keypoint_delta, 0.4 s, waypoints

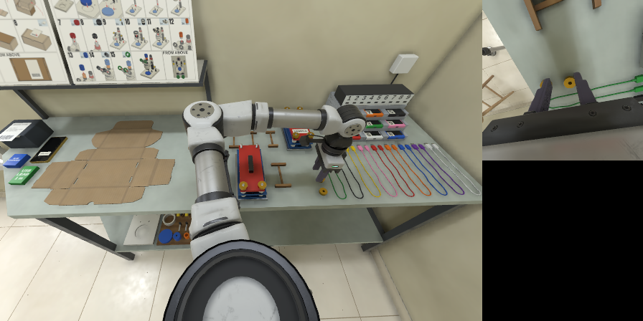R 269 511 373, -2 100 0, 5 0 100, 40. Base. Head 0 50. Camera 572, 0 77 64, 100 0 0

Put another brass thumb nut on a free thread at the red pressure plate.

R526508508517501502487501499 E501500
